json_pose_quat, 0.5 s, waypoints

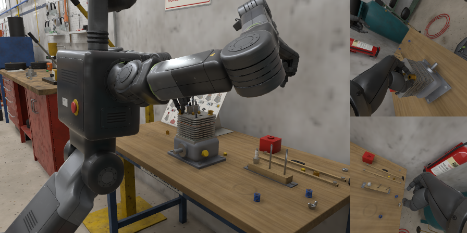R 412 -377 1113, 0 0 -100, 97 -26 0, 15, tips 15 26 124, 15 68 125, 6 43 74, -10 41 66, -21 40 59. L 371 33 967, 26 -2 -97, 13 99 1, 4, tips 15 -33 124, 16 -60 125, 6 -44 69, -9 -40 61, -21 -40 55. Base. Camera -352 -892 1233, 58 78 -24, 80 -60 -1
{"right": {"position": [0.412, -0.377, 1.113], "rotation": [0.001, -0.794, -0.608, -0.002], "gripper": 0.015, "thumb": [0.015, 0.026, 0.124], "index": [0.015, 0.068, 0.125], "middle": [0.006, 0.043, 0.074], "ring": [-0.010, 0.041, 0.066], "little": [-0.021, 0.040, 0.059]}, "left": {"position": [0.371, 0.033, 0.967], "rotation": [0.130, 0.064, 0.990, -0.003], "gripper": 0.004, "thumb": [0.015, -0.033, 0.124], "index": [0.016, -0.060, 0.125], "middle": [0.006, -0.044, 0.069], "ring": [-0.009, -0.040, 0.061], "little": [-0.021, -0.040, 0.055]}, "base": [0.000, 0.000, 0.000]}

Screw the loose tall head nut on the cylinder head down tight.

{"right": {"position": [0.413, -0.377, 1.113], "index": [0.015, 0.067, 0.125]}, "left": {"position": [0.371, 0.033, 0.966], "rotation": [0.118, 0.408, 0.904, -0.051], "gripper": 0.000, "thumb": [0.016, -0.048, 0.118], "index": [0.018, -0.045, 0.120], "middle": [0.006, -0.044, 0.064], "ring": [-0.010, -0.040, 0.057], "little": [-0.021, -0.041, 0.051]}}
